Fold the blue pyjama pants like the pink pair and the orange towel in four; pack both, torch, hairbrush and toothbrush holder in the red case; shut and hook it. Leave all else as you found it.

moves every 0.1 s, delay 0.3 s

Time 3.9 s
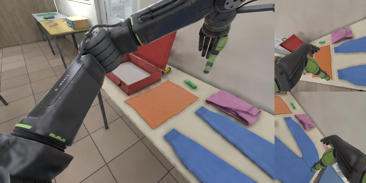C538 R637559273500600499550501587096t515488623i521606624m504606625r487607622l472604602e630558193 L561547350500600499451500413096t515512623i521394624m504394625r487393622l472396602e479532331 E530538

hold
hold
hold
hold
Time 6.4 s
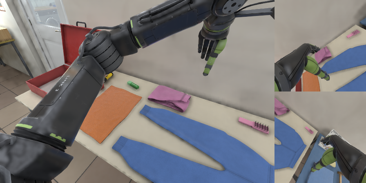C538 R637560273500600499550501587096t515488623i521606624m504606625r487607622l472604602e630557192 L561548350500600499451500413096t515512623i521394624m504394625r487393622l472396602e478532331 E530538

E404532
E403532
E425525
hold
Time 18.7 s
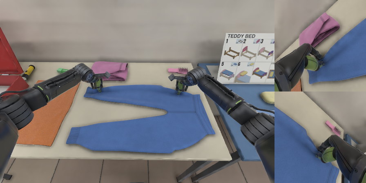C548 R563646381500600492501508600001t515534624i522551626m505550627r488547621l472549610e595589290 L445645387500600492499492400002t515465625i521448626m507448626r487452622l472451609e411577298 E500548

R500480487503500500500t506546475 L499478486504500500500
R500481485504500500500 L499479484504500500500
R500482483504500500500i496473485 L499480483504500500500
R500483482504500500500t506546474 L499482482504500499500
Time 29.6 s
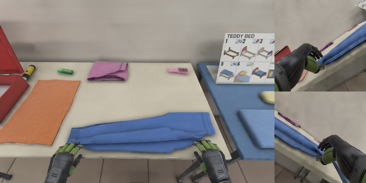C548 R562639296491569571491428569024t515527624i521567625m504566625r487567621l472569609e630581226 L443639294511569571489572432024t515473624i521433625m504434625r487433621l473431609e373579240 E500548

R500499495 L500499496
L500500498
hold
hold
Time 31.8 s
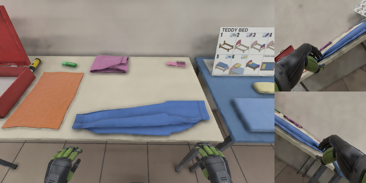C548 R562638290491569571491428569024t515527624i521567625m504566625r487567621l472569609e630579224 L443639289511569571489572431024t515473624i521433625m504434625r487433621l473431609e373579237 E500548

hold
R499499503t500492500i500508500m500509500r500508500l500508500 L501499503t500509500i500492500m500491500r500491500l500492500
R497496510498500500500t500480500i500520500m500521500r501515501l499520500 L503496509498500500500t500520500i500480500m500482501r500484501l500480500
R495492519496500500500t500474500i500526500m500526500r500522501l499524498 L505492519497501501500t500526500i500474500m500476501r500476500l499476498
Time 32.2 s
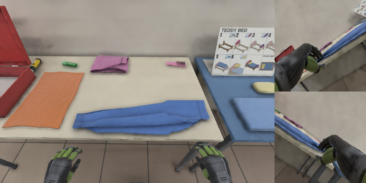C548 R562638291491569572491428569024t515527624i521567625m504566625r487567621l472569609e630579225 L443639289511569571489572432024t515473624i521433625m504434625r487433621l473431609e373579238 E500548

R492489529495499499500i500519500r500518501l501517497 L508489529495501501500m500481500r500480500l500483497
R490488535494499499500r500513499 L510488535494501501500r500488499
R488487536494499499500r500506499 L511487535493501501500
R488487534494499499500 L511487533493501501500
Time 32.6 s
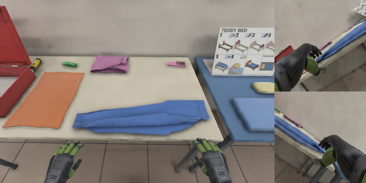C548 R561637295491571570491430571061t515510625i521585625m504585626r488582622l471589609e630579226 L444637293511571570489571430060t515491625i521415626m504417626r487417622l472411609e373578240 E500548

R488488532493499499500 L512488531494501501500
R489490530493500500500 L512490529494501501500
R489492527494500500500 L511491526494501501500
R489493524494499499500 L511493523494501502500
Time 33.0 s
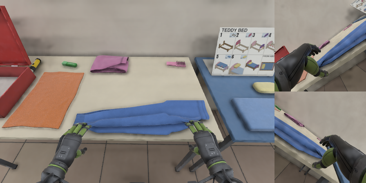C548 R557633307491577564489436576079t515500624i521594625m504594625r488595622l473594607e629583231 L448633306511577563487564424079t515501625i521406625m504406625r487405621l472405607e373577244 E500548

R488495521493499499500 L511495520493501502500
R488496520492500499500 L511496517492500501500e507503521
R488497518490500499500 L511497515490500502500
R488498516487500498500e490506532 L512499514487500503500
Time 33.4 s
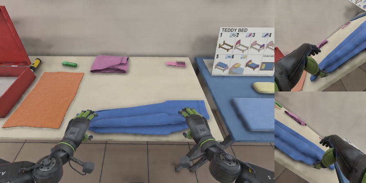C548 R551629321492583555487445582080t515499624i521594625m504594625r487595622l473594607e626589239 L454629319510583554485555418080t515501625i521406625m504406625r487405621l472404607e375579251 E500548

R486499515485500498500 L513500513485500503500
R485500515484500498500 L514500512484500503500
R485500514484500498500 L514500511484500503500
R486500513484500497500 L515500509484500503500
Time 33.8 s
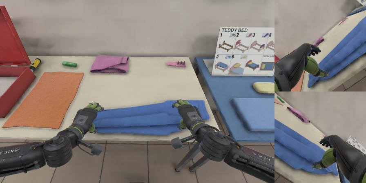C548 R546628328493591541486458590080t515499624i521594625m504594625r487595622l473594607e621593251 L459628325507591541483542411080t515501625i521406625m504406625r487405621l472404607e379580260 E500548

R486501512484500497500 L514501508484500503500
R487501510484500498500 L513502508485500503500
R488502508484500498500 L511502507485500503500e517494525
R490502507485500498500 L509503505485500503500
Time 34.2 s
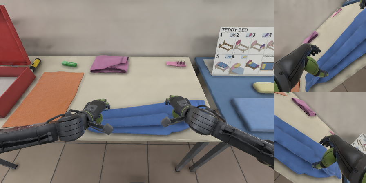C548 R540629334497598518485481597080t515499624i521594625m504594625r487595622l473594607e613596266 L465629330503598518482518403080t515501625i521406625m504406625r487405621l472404607e385581273 E500548

R493503505487500498500 L507504503486500503500
R495507502489500498500 L505507501489500502500
R497515500 L503513500494500501500
R498521498 L502518498
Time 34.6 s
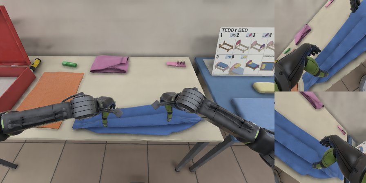C548 R535630337501600494484506599080t515499624i521594625m504594625r487595622l473594607e604596278 L469630332499600495482495402080t515501625i521406625m504406625r487405621l472404607e393580283 E500548

R500519497 L501517497
R500513498 L500511498
R500506499500500500500 L500506498
hold
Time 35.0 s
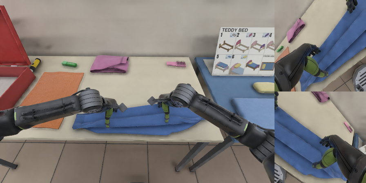C548 R533635337503599484484516597080t515499624i521594625m504594625r487595622l473594607e600598280 L471635332497599484482484403080t515501625i521406625m504406625r487405621l472404607e397581286 E500548

R500499500
hold
hold
hold
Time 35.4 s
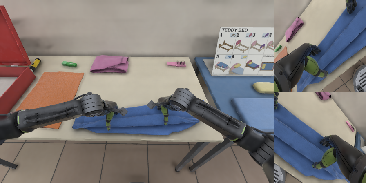C548 R533640337503599484484516597080t515499624i521594625m504594625r487595622l473594607e600599279 L471640331497599484482484403080t515501625i521406625m504406625r487405621l472404607e397583285 E500548

R500498498 L500498499
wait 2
R500500496 L500499496
R500501493 L500500493
R500502490 L500502489
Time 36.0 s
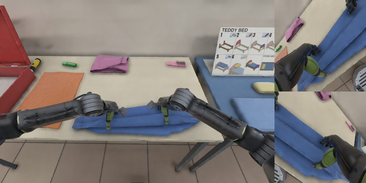C548 R533640337502599484484516597080t515499624i521594625m504594625r487595622l473594607e600599279 L471639331497599484482484403080t515501625i521406625m504406625r487405621l472404607e397583285 E500548

R500502487e506500496 L501502487
R500501486 L501501486
R501500486 L500499486
R500500486 L499499487
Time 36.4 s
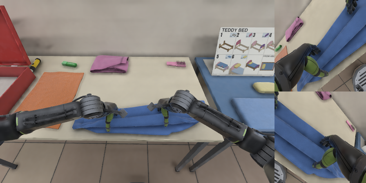C548 R533641335502599484484516597080t515499624i521594625m504594625r487595622l473594607e601599277 L471640329497599484482484403080t515501625i521406625m504406625r487405621l472404607e396583284 E500548

R500499486 L499499487
R500499486 L500499487e497499497
R500499485 L500499487e497498498
R500499486 L500499487
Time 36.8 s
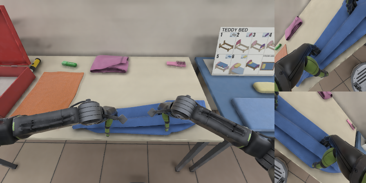C548 R533641329502599485484516597080t515499624i521594625m504594625r487595622l473594607e603599275 L471640324497599485482484403080t515501625i521406625m504406625r487405621l472404607e395584283 E500548

R500499486 L500499487
R500499485 L500499488
R500499485 L500498488
R500499486 L500498488
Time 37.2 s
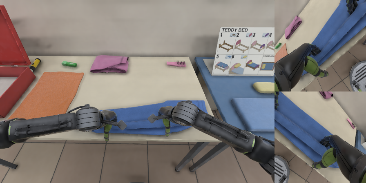C548 R533641323502599485484516598080t515499624i521594625m504594625r487595622l473594607e605600273 L471640318497599485482484403080t515501625i521406625m504406625r487405621l472404607e393584281 E500548

R499498486 L500498488
R499498486 L500498488
R500498486 L500498488
R500498486 L500498488
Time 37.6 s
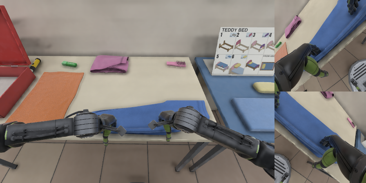C548 R533641317502599485484516598080t515499624i521594625m504594625r487595622l473594607e606601270 L471640313497599485482484403080t515501625i521406625m504406625r487405621l472404607e393585280 E500548

R500498486 L500498489
R500498487 L500498490
R500498489 L499498491
R500498492 L499498493
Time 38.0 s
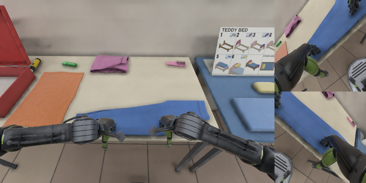C548 R533641312502599485484516597080t515499624i521594625m504594625r487595622l473594607e607601268 L471639309497599484482484403080t515501625i521406625m504406625r487405621l472404607e392586279 E500548

R500499494 L500498495
R500499496
hold
hold
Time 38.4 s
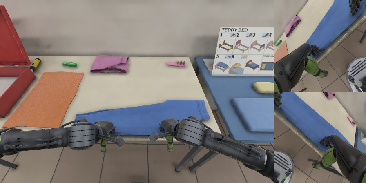C548 R533640307502599484484516598080t515499624i521594625m504594625r487595622l473594607e608602266 L471639305497599484482484403080t515501625i521406625m504406625r487405621l472404607e391586277 E500548

R504494503501497500500t500506500i500494500m500494500r500494500l500494502 L497495502501504499500t500495500i500507500m500506500r500506500l500505502
R510489508502493501500t500512500i500488500m500488500r500488500l500488502 L492490505502508499500t500489500i500513500m500512500r500512500l500511502
R516484513503488501500t500512500i500488500m500488500r500488500l499487501 L487485508503511499500t500489500i500512500m500512500r500512500l500511502
R521481515504485501500t500511500i500488500m500488500r500488500 L484483510504514498500t500489500i500512500m500512500r500512500l500513500
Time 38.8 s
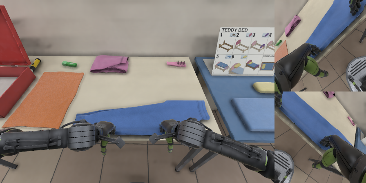C548 R533640306502599484484516597080t515499624i521594625m504594625r487595622l473594607e608602266 L471639305497599484482484403080t515501625i521406625m504406625r487405621l472404607e391586277 E500548

R524481517504485501500t500504500i500498500m500499500r500494500l500499499 L482484512504516498500t500490500i500505500m500505500r500505500l500505500
R524485517504485502500t501518498i500491499m500495499r500494500l500498500 L482487511504516498500t500492500i500505500m500505500r500505500l500505500
R525490517504484502500t500503500i500498500m500497500r500498500l500499500 L481491511503516498500t500497500i500503500m500504500r500504500
R526494517503484502500t500507499i500494500m500496500 L480495511503516498500t500501500i500501500m500501500
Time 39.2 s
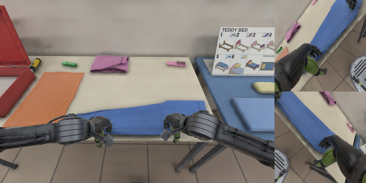C548 R539634312504599489468512594053t515512624i521581625m504581625r488581622l472579609e616593264 L466633308497599489466488407054t515489625i521420625m504419625r487419621l472418609e384578273 E500548

R527496517503484502500t500495500i500501500m500499500l500501500 L479497511503516498500t500494499i500504500m500502500
R528496518503484503500t500496500i500501500 L477499511502516497500t500500499i500501500m499500500
R530497518502484503500 L476499512502516497500t500493499i500504499m500503499
R530498518502484503500 L476498512503516497500t500501500i500499500m500501500
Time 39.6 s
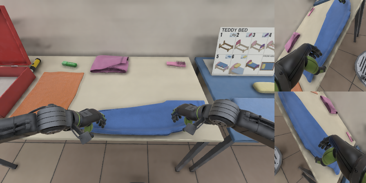C548 R550630320503600494447506585040t515521624i521575625m504576625r488577622l472578609e625581259 L458629314498600495444494417043t515483625i521425625m504425625r487424622l472423609e376569264 E500548

R530498518503484502500 L476499511502516497500
R530498517503484502500 L476499511502516497500
R529498517503484503500 L477499511502516498500
R528498516502484503500 L478499510503516498500
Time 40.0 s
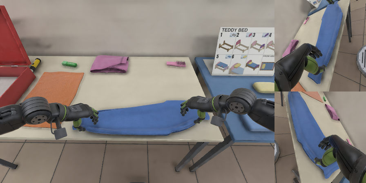C548 R561629327500600498430502572043t515518624i521576625m504576625r488577622l472579609e629573256 L449629319500600498428499430036t515478624i521428625m504426625r487425622l472423609e372563258 E500548

R526499515502483502500 L480499509503516497500e501499503
R523499515503483502500 L481499509502517497500e502500507
R521500513503484503500 L484500509502517497500
R519501512502484503500e489506520 L486502508502516497500
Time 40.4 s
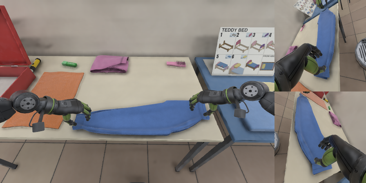C548 R574629335496600501416496554043t515517624i521576625m504576625r488577622l472579609e629573257 L439629324504600500414503449039t515480624i521426625m504426625r487425622l472423609e372561256 E500548

R517505511501484503500 L488505507501516497500
R515510511501484502500 L489508507501516497500
R513512509501485502500 L491510506501515496500
R510511507501488502500 L493509505500513497500
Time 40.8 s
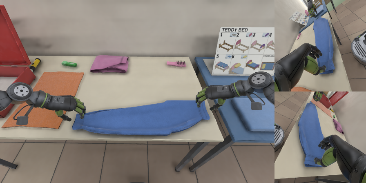C548 R584629342490599503405490529044t515517624i521576625m504576625r488577622l472579609e625577264 L430629329510599502404510474039t515480624i521426625m504426625r487425622l472423609e373563259 E500548

R507509504500491502500 L495508503500510498500
R505506503500493501500 L497505502501506499500
R503503501 L499502500500503500500
L500500499500501500500
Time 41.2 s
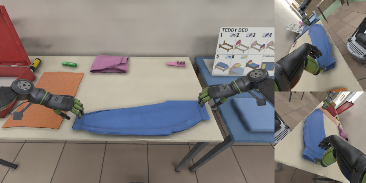C548 R589633346486599501401485509044t515517624i521576625m504576625r488577622l472579609e618580274 L427633331515599500401515494039t515480624i521426625m504426625r487425622l472423609e377567266 E500548

hold
hold
R500503499 L500502499
R500507499 L499506499
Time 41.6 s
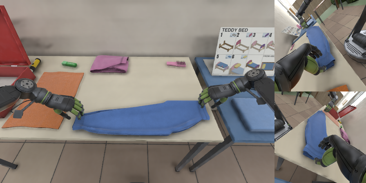C548 R591636347484599500401484501044t515517624i521576625m504576625r488577622l472579609e614581278 L426635332517599499401517502039t515480624i521426625m504426625r487425622l472423609e378569268 E500548

R500511499500500501500 L499511499500500499500
R501513499500500502500 L500513500
R501513499 L500513500500499499500
R501511499501500501500 L500511499
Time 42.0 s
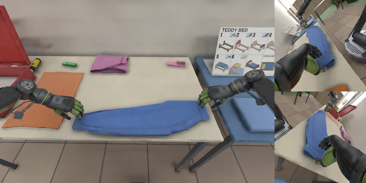C548 R591637347484599500401484501044t515517624i521576625m504576625r488577622l472579609e614581279 L426636332516599499401516502039t515480624i521426625m504426625r487425622l472423609e378569268 E500548

R500508499 L499508499501500499500
R500505499 L499505499
R501502499
L500500499
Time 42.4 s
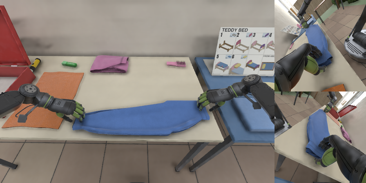C548 R591643347482598500402482501044t515517624i521576625m504576625r488577622l472579609e611584280 L425642332518598499402518501039t515480624i521426625m504426625r487425622l472423609e379572269 E500548

R500499499
hold
hold
R500501499 L501500499
R499502499 L501501499
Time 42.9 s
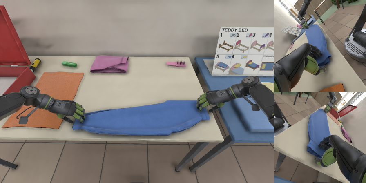C548 R592645347482598501402482501044t515517624i521576625m504576625r488577622l472579609e611584280 L425644332519598500402519501039t515480624i521426625m504426625r487425622l472423609e380573269 E500548

R499502499 L501502499
R499502499 L500503499
R499502499 L501503499
R499503499 L501502499m500499500
Rm500501501 L501503499
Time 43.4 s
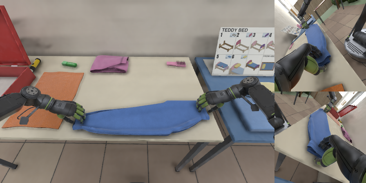C548 R591646347482598501402482501044t515517624i521576625m504576625r488577622l472579609e610585281 L426645332519598500402519501039t515480624i521426625m504426625r487425621l472423609e380574269 E500548

R500502499t500500501 Lt500500501
hold
R499503499 L501502499
Ri500501500 Lt499501500
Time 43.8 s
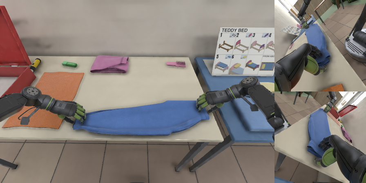C548 R591646348482598501402482501044t515517624i521576625m504576625r488577622l472579609e610585282 L426645333518598500402518501039t515480624i521426625m504426625r487425621l472423609e380574270 E500548

R499503498 Lt499501500
hold
Ri500500501
Li501499500
hold
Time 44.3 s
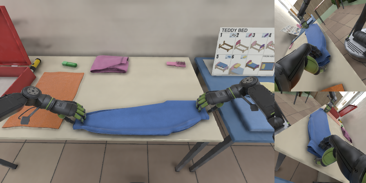C548 R591646348482598501402482501044t515518625i521576625m504576626r488577622l472579609e610585282 L426645333518598500402518501039t516480624i521426625m504426625r487425621l472423609e381574270 E500548

Rt500505500i500494500m500495500r500495500l500495500 Lt499496500i500504500m500504500r500505500l500505500
R498503499i500493500 Lt499495500m500505500
Rt500506500i500492500m500494500r500495500l500495500 L502503498i500505500m500505500r500505500l500505500
R498503498t500505500i500492500m500494500r500495500l500495500 L503502498t500496500i500505500m500505500r500505500l500505500
R498503498t500505500i500491499m500494500r500495500l500495500 L503502498t500496500i500505500m500505500r500505500l500505500
R498503498t500505500i500490499m500494500r500495500l500495500 L503503499t500496500i500505500m500505500r500505500l500505500
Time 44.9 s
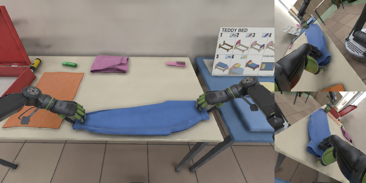C548 R591646348482598501402482501036t515521625i521572626m504573626r488573622l472575609e610585281 L426645333518598500402518501033t515477624i521429625m504429625r487429622l472427609e381574270 E500548

R498503498t500505500i500491499m500494500r500495500l500495500 L503503499t500495500i500505500m500505500r500505500l500505500
R499503498t500506500i500494499m500494500r500495500l500495500 L502503498t500495500i500506500m500505500r500505500l500506500
R500503498t500506500i500498499m500494500r500495500l500495500 L502503498t500495500i500506500m500505500r500505500l500506500
R499504498t500506499m500494499r500495500l500494500 L502503498t500495500i500506500m500505500r500505500l500506500
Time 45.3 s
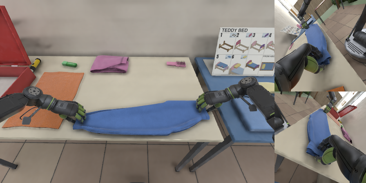C548 R590646348481598501402481501024t515526625i521565626m504566626r488567622l472569609e610585281 L427645333519598500402519501025t515474624i521434626m504434625r487435622l472433609e381574270 E500548

R499504498t500508499m500493499r500495500l500494500 L502503498t500494500i500507500m500506500r500505500l500506500
R499504498m500499499r500494500l500494500 L501503499t500494500i500507500m500505500r500506500l501506500
R499504498r500494500l501494500 L501504499t500493499i500508499m500506499r500506500l501506500
R499504498t501510497i500496499m500496499r500496499l501498500 L501504499t500493499i500509498m500506499r500506500l500506500
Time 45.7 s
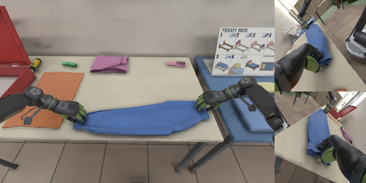C548 R589646348481598501402481501017t515530625i521562625m504562626r487561622l472562609e610586281 L428645333519598500402519502015t515469625i521439626m504439626r487441622l472441609e381575270 E500548

R498503499499500500500t503526490i499487496m500491498 L501504498t500492499i499504499m500506500r500506499l500505500
R498503499t505539480i499479492m501487496 L501504498t500497499m500505500r500507499
R498504498t505538477i499478490m501487494 Lt500496499i499503499m500501500r500504499
Rt504536478r500499500 L500504499t502479493i499512496m500505497r501503500
